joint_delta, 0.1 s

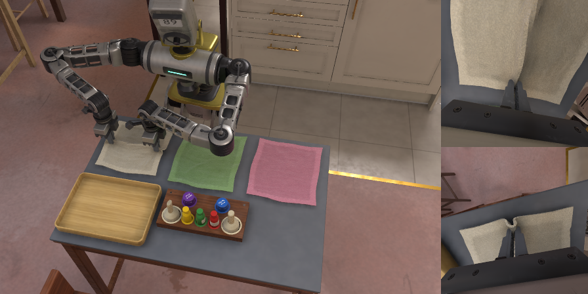R joints 96 65 -102 133 -93 83 -28, 320 -227 27, 0 0 -100, -100 -10 0, 5. L joints 82 10 -87 112 83 -94 18, 303 -35 28, 0 -1 -100, -100 -10 0, 4. Torso joints 307. Base. Camera 1197 574 1300, -59 -23 -77, -32 95 -3

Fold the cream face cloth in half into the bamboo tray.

R523502522502536525498499 L519494521500525480505499 B500500500
